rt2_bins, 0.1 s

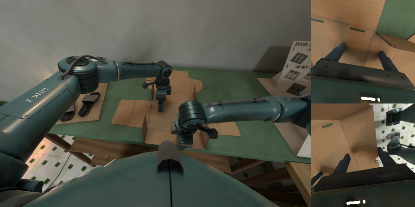R 330 -78 34, 16 -2 -99, -99 3 -16, 81. L 539 13 15, 0 0 -100, 100 -3 0, 99. Base. Head 5 48. Camera 106 7 487, 67 6 -74, 9 -100 0

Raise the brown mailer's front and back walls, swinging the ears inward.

0 132 128 135 128 131 128 70 128 128 128 128 128 128 23 128 128 128 128 128
